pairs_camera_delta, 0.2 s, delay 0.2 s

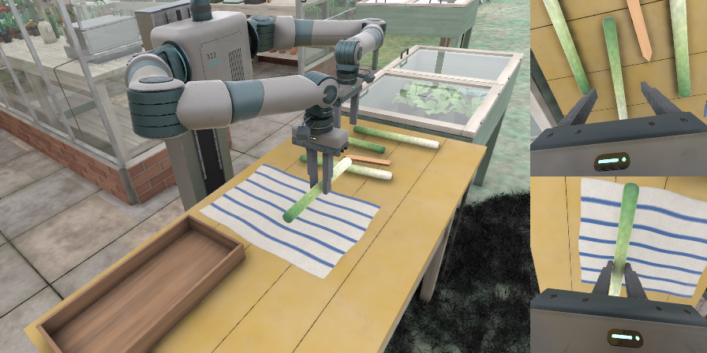R 143 25 903, 11 82 56, -77 -29 57, 28. L 282 -173 1230, 9 82 56, -65 48 -59, 104. Base. Camera 636, -9 -82 -56

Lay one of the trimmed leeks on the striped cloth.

R: position x=-52 y=+42 z=+25 rotation rx=+0.3 ry=+0.4 rz=+0.9 grip=-3 | L: position x=+0 y=+1 z=+0 grip=-6 | base forward=+0 left=+0 turn_left=+0.0
